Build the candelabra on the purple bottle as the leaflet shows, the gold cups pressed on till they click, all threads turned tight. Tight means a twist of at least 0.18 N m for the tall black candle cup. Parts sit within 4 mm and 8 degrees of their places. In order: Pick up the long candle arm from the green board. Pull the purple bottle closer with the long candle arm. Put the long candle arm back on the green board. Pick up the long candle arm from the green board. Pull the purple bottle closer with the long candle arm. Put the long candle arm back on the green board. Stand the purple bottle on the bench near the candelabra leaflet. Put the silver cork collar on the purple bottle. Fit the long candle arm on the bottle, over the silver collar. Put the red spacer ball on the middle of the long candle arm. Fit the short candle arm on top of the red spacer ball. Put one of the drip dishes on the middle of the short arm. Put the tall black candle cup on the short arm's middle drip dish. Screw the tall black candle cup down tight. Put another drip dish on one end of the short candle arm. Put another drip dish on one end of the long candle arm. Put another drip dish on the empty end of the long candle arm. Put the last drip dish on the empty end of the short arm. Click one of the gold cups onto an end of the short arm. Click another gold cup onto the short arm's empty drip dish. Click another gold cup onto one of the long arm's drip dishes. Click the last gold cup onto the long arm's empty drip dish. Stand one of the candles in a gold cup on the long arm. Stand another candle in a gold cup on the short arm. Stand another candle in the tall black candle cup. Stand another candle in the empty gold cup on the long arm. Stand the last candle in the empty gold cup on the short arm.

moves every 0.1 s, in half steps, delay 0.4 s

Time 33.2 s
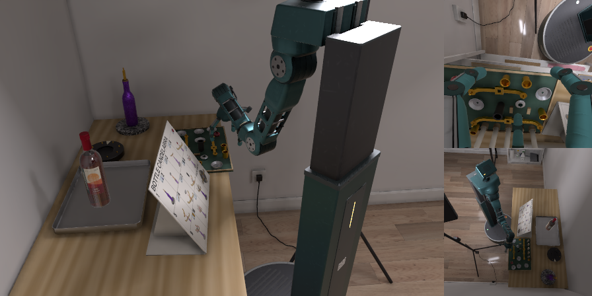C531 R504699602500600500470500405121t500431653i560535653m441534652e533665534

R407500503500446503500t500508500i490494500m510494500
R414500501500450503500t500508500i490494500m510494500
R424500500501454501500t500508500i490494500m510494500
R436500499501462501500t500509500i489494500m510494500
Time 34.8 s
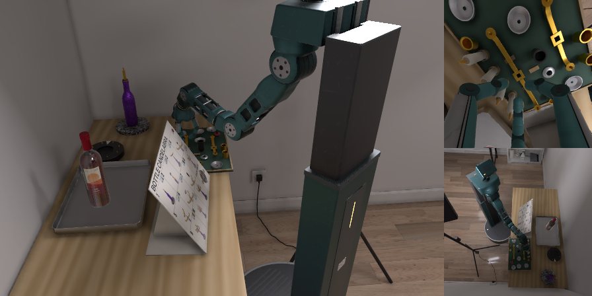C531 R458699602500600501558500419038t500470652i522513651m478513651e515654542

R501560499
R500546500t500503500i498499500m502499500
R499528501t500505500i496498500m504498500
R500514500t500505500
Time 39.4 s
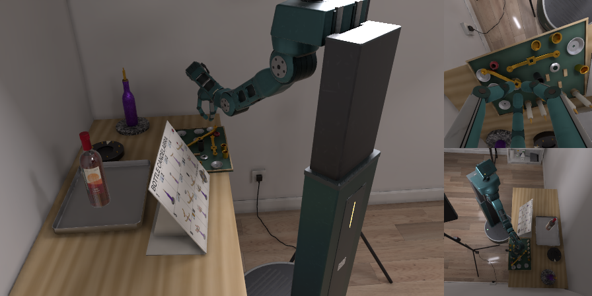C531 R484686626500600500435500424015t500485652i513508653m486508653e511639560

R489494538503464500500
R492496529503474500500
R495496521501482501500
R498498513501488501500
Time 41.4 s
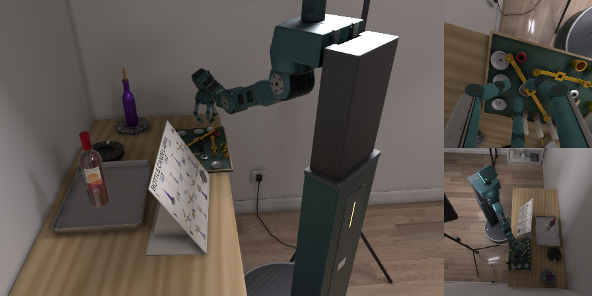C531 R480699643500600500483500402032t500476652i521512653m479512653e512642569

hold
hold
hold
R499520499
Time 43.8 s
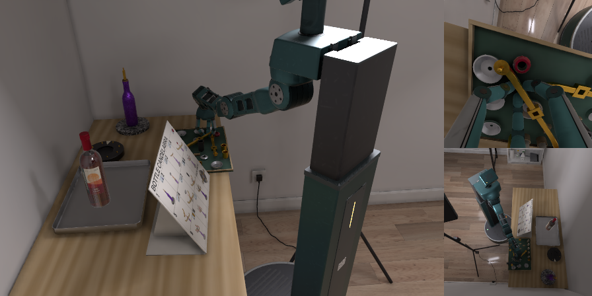C531 R480718642500600500483500402015t500486653i517510653m487507653e511648570

Rt500515491i470483479m521489485
Rt500514491i471483481m520489485
hold
hold
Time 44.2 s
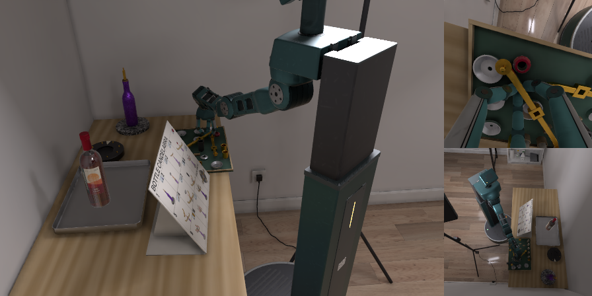C531 R480718642500600500483500402007t500492649i516509653m493504649e511648570

R500488500
R500476500
R500472500
R500476500
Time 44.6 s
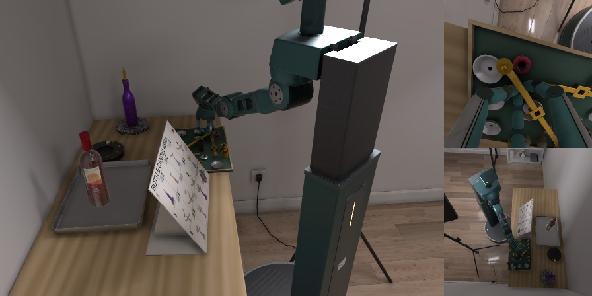C531 R480718642500600500483500402005t500493649i516509653m494503649e511648570

R500486500
R500494500
R500498500499500501500
hold
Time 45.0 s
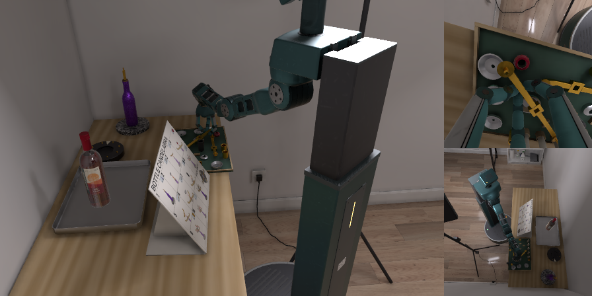C531 R480713642500600500483500402005t500493649i516510653m494503649e512649569

hold
R501482499
R501466499500502500500
R509464497500510500500
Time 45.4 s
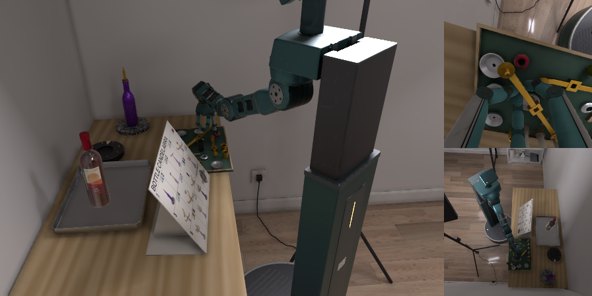C531 R480712642500600500483500402005t500493649i516510653m494503649e512649569

R519474494499518501500
R527486491499526501500
R530494488499532501500
R534500487499536501500
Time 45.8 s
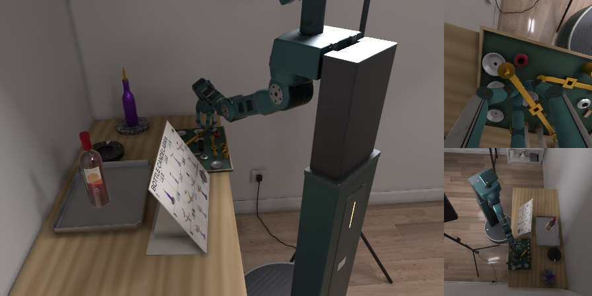C531 R480708642500600500482500402005t500493649i516510653m494503649e512650569

R534500487497538503500
R534500487497540503500
R534500487497540503500
R533500488497538503500
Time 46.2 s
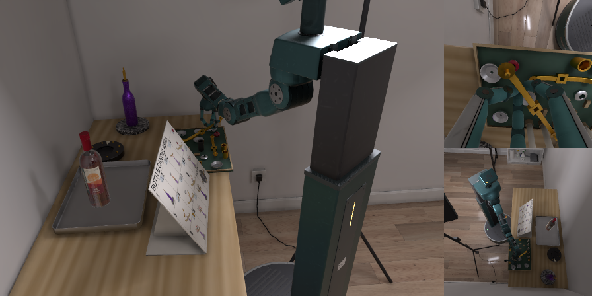C531 R486706640499600500463499407005t500493649i516510653m494503649e514653568

R532500487496538501500
R532498487496538501500
R533498488496538504500
R533502488494536505500
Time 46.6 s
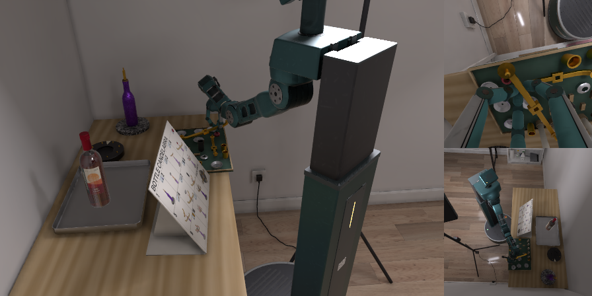C531 R493706637496600499438497422005t500493649i516510653m494503649e516655567

R530504488493536504500
R532506487493538504500
R530508485493538504500
R532512484490538504500
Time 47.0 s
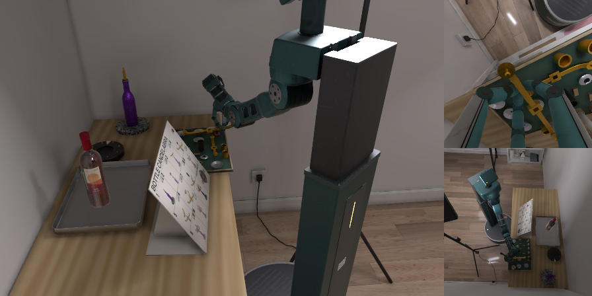C531 R499706635493600498419493441005t500493649i516510653m494503649e519656568

R532514484489536505500
R529518484490532504500
R526520484490528504500
R517516486491520503500
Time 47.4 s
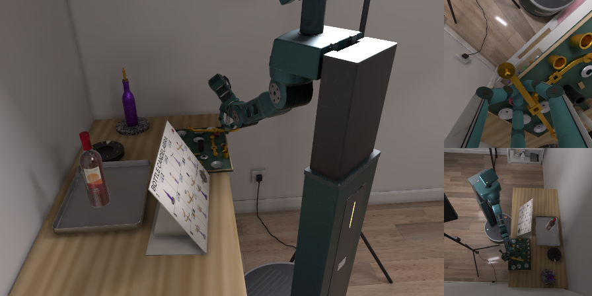C531 R506707632489599495407488465005t500493649i516510653m494503649e522657569

R513512491494514503500
hold
R501502499500502500500
hold
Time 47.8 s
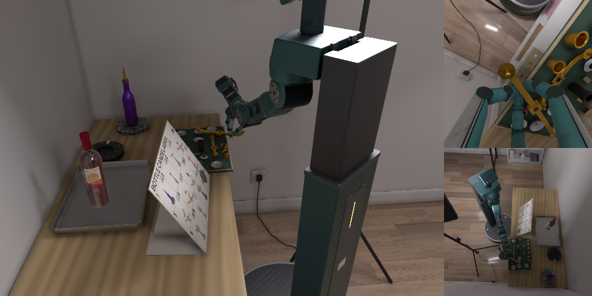C531 R511711629485598491402484488005t500493649i516510653m494503649e526657570

hold
R500510500
R501522499501500501500
R500526497
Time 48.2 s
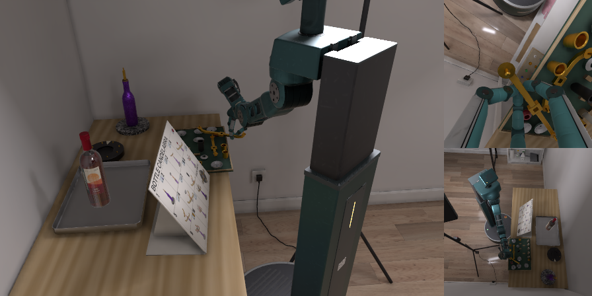C531 R512712628484598490402483493005t500493649i516510653m494503649e527658570

R499524499
R499520501
R501514501
R501508501
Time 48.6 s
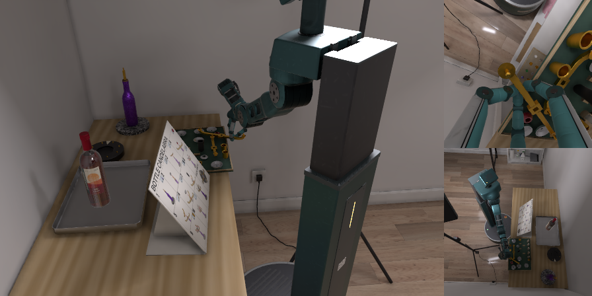C531 R512715628484598491402483492005t500493649i516510653m494503649e527658570

hold
hold
hold
Rt500510494i474485483m516491488
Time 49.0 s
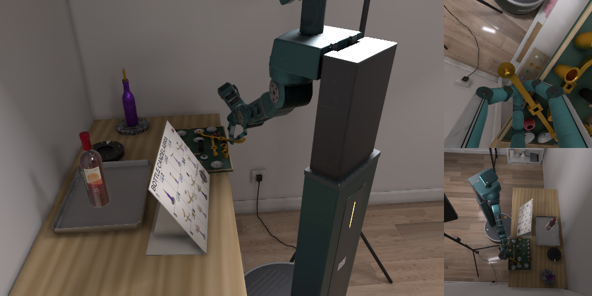C531 R512719628484598491402483492005t500493649i516510653m494503649e527659570

Rt500498499i487492492m503498496
Rt500484503i502501498m487507502
Rt500479504i508504500m481511504
Rt500480504i509505500m480511504
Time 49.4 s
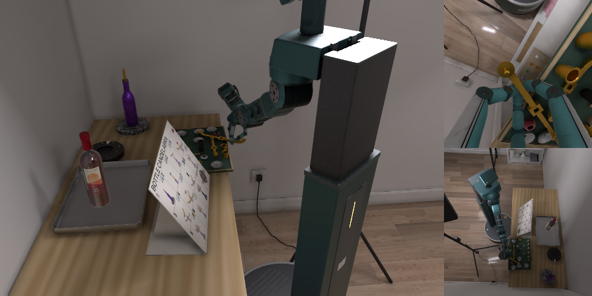C531 R512719628484598491402483492005t500493649i516510653m494503649e527658570

Rt500491501m488507502
Rt500498500i503501500m496502500
Rt500501500m501500500
R500492500t500501500
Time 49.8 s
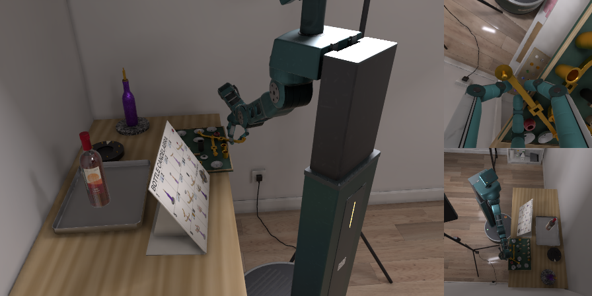C531 R512719628484598491402483492030t500476652i521512652m481511651e527659570

R500476500t500501500
R500460503505498506500
R500452508512496516500
R503456509522494526500
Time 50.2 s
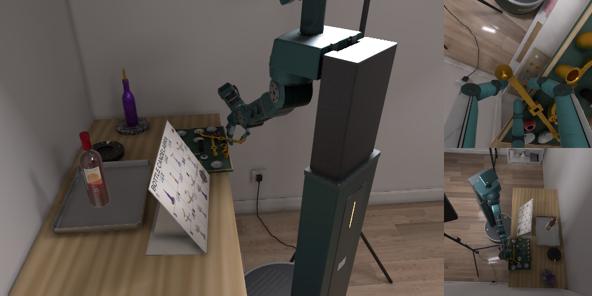C531 R512719628484598491402483492042t500471653i525515652m475515652e527659570

R504466507530492532500
R506474503536490535500
R509472497536486535500
R509472492536484535500
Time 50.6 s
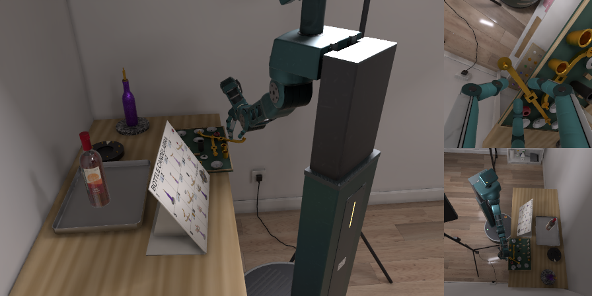C531 R512711629477597496403476490041t500472653i525514652m475514652e529661568

R506474489534482534500
R505478490534480534500
R505480490533480535500
R505478490534482536500
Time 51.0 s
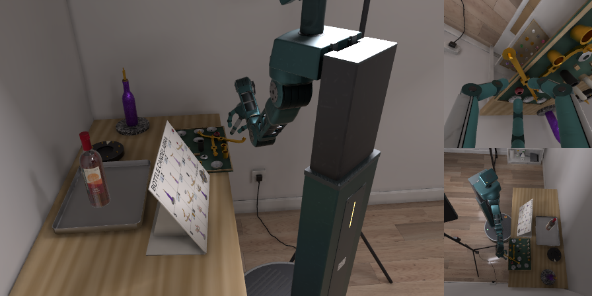C531 R513705630453587516413458473041t500472653i525514652m475514652e537673559

R506472489534486536500
R507464488534490536500
R510456485536494538500
R515452483534496534500
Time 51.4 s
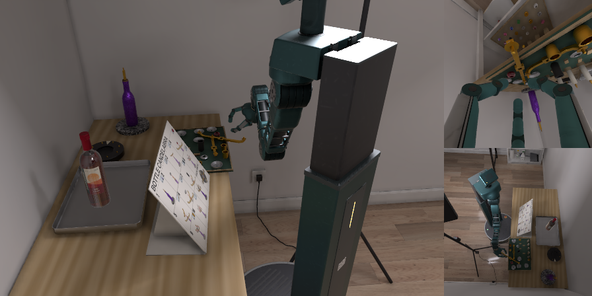C531 R513699628431567527430448451041t500472653i525514652m475514652e546681547

R516454485530500529500
R513462488523502522500
R510472490517502515500
R509482495511500509500
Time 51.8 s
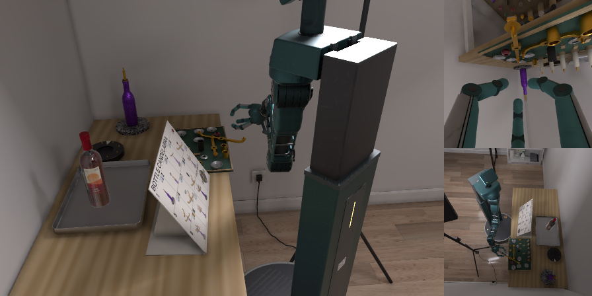C531 R514691626415539536447447434041t500472653i525514652m475514652e552687535

R503492497
R501498499500500503500
R500500500
hold
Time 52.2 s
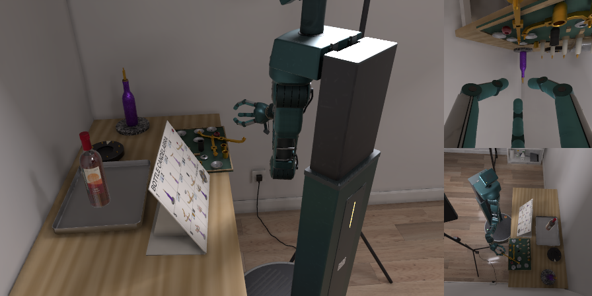C531 R517683623411522541454451426041t500472653i525514652m475514652e553689527

R500504500
R500514500e500514500
R500530500e500530500
R500544500e499542499
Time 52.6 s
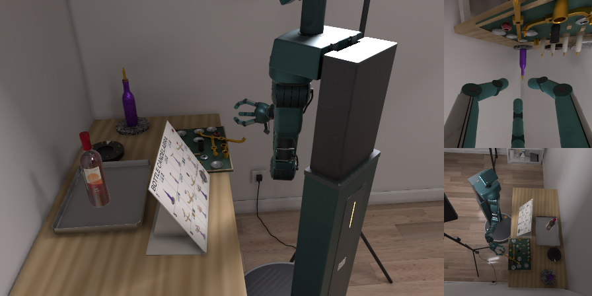C531 R517682623411520541455451425041t500472653i525514652m475514652e554690527

R500552500e499544496
R500550500e500544497
R500546500e500544497
R500544500e500544500
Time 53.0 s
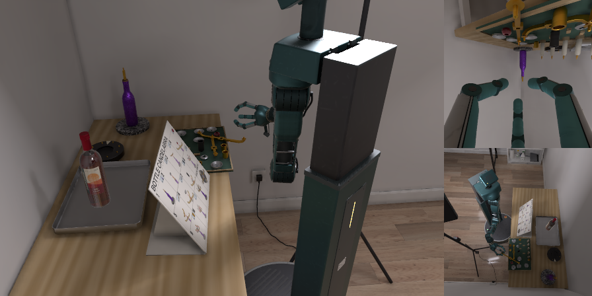C531 R517686623411520541455451426041t500472653i525514652m475514652e554692526

R500542500e500544500
R500542500e500544500
R500542500e500544500
R500542500e500544500
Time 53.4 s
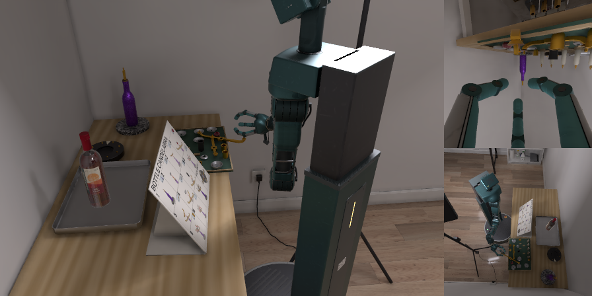C531 R517697623411520541455451425041t500472653i525514652m475514652e554701526

R500542500e500544500
R500534500e500542503
R500522500e501532504
hold
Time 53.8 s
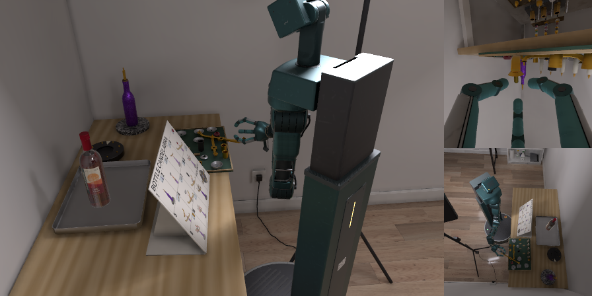C531 R517706623411520541455451426041t500472653i525514652m475514652e554710526

hold
hold
hold
hold
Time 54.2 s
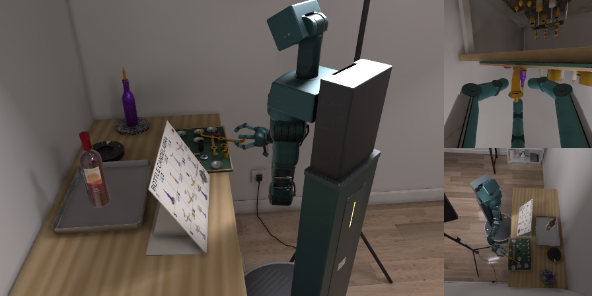C531 R517712623411520541455451425041t500472653i525514652m475514652e554719526

R499512501503498503500
R497522503503496506500
R498528504504496507500
R501528504503498506500
R501526501501500504500
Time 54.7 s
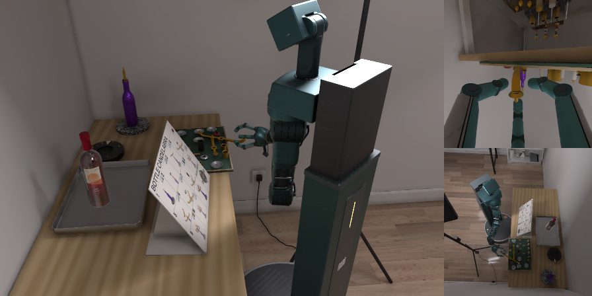C531 R517712623411520541455451426041t500472653i525514652m475514652e554719527

R500520500
R500512500
R500504500
hold
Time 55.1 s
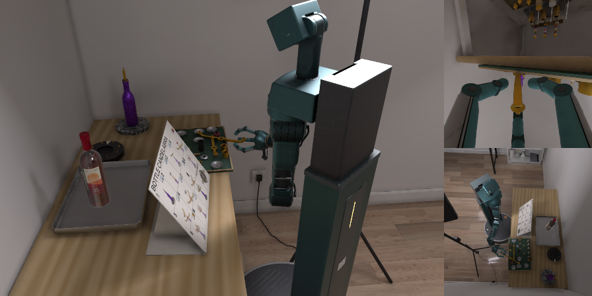C531 R517716624409515539459451423041t500472653i525514652m475514652e554719525

Rt500503500i498499500m502499500
Rt500505500i496498500m504498500
Rt500505500i496498500m504498500
Rt500505500i496498500m504498500
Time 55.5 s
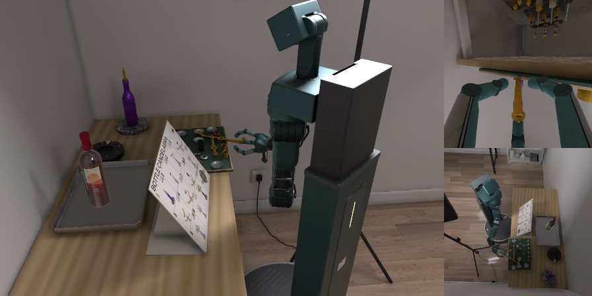C531 R517719624409514539459451423041t500472653i525514652m475514652e554719524

Rt500505500i496498500m504498500
Rt500505500i496498500m504498500
Rt500505500i496498500m504498500
Rt500505500i496497500m504498500
Rt500505500i496497500m504497500
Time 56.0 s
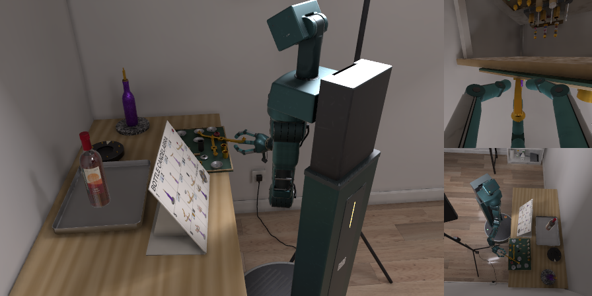C531 R517719624409514539459451423031t500478653i521512652m479512652e554719524

Rt500505500i496497500m504497500
Rt500505500i495497500m504497500
Rt500501500i498499500m505497500
Ri500500499m505497500
